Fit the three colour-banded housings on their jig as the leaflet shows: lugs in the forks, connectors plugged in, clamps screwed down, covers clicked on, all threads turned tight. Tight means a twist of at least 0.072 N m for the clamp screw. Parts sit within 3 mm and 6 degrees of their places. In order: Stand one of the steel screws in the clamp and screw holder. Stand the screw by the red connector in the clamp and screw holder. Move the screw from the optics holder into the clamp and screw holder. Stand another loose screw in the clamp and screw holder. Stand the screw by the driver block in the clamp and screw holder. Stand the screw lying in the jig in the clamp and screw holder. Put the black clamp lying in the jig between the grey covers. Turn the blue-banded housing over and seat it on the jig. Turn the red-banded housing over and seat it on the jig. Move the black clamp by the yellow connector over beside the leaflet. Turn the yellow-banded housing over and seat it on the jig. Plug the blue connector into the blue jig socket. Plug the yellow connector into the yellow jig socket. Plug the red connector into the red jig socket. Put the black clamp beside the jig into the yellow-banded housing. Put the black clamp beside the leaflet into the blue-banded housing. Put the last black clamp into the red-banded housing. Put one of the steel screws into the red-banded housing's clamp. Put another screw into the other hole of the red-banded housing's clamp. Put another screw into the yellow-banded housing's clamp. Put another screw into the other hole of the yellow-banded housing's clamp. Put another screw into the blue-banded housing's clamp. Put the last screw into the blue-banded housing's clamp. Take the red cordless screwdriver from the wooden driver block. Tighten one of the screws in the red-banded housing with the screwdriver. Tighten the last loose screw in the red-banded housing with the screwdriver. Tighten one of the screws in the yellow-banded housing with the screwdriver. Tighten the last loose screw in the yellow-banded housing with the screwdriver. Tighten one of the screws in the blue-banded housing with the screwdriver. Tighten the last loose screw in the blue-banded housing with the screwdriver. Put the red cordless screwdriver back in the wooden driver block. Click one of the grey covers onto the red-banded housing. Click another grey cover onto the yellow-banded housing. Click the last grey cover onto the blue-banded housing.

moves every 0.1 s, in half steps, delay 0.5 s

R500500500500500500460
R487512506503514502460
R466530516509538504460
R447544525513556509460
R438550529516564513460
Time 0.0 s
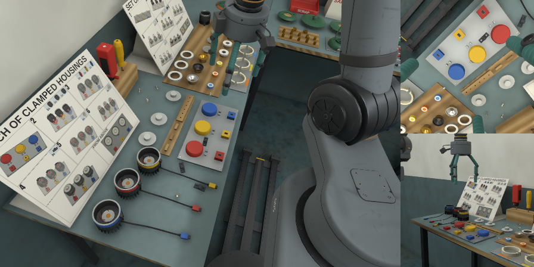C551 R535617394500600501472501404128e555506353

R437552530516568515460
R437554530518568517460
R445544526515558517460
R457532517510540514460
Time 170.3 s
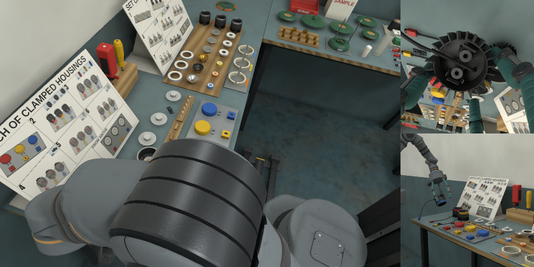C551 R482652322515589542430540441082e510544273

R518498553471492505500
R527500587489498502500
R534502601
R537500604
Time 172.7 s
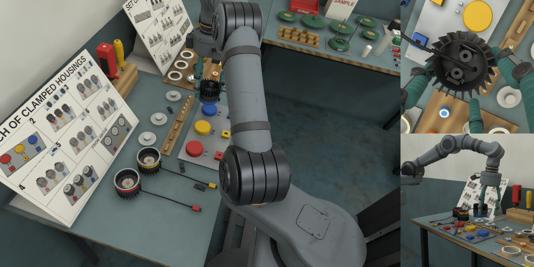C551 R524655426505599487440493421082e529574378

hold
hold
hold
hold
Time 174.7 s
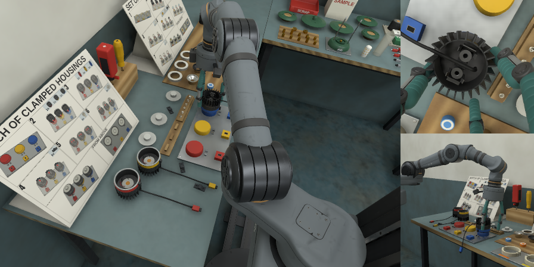C551 R527670429505599489439494421082e529582380

R500508500
R500504500
hold
hold
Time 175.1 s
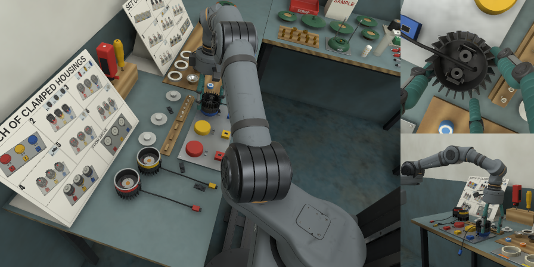C551 R527674429505599489439494421082e529584381

hold
hold
R500502500500500500512
hold
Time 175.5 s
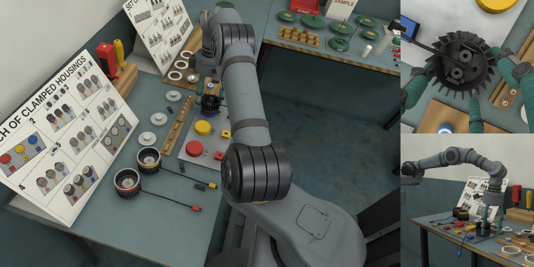C551 R527676429505599489439494421082e529585381

hold
hold
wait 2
R500488500
R500470500
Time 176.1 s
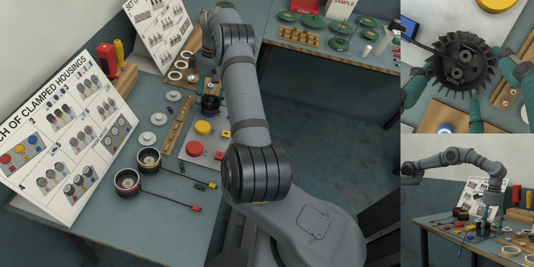C551 R527676429505599489439494421089e529585381

R500454500e501480496
R501448498e501480496
R498452499
R500458500
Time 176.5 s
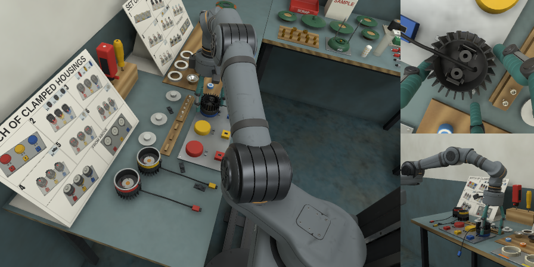C551 R527676429505599489439494421094e529584381

R500470500
R500486500
hold
hold
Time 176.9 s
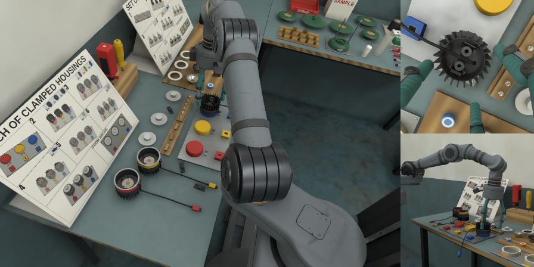C551 R527666429505599490439495421094e529579379

hold
R500496500
R500484500e501484503
R500468500e501466503
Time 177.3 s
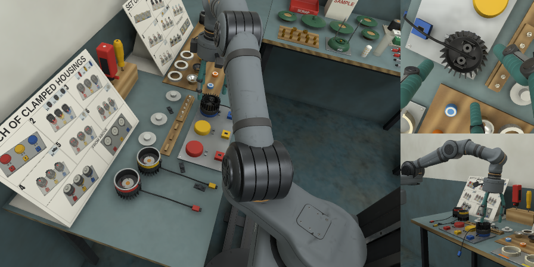C551 R527660429505599489439494421094e530577379

R502454501e502456501
R502448501e502456501
R500456500e500460500
R498460499e498462499
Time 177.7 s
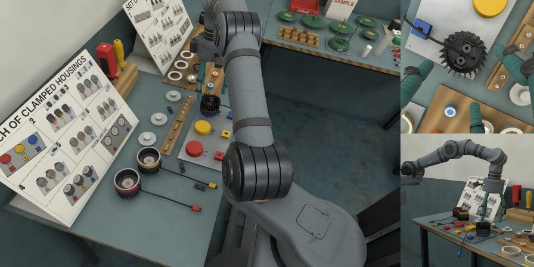C551 R527660429505599489439494421094e530577379

R498464499e500462500
R502466501e502466501
R502472501e501470503
R500482500e499474502
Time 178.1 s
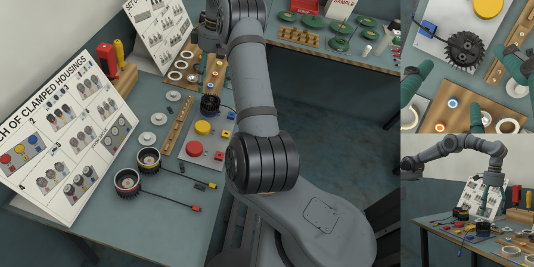C551 R527650429505599489439494421094e530566379

hold
hold
hold
hold
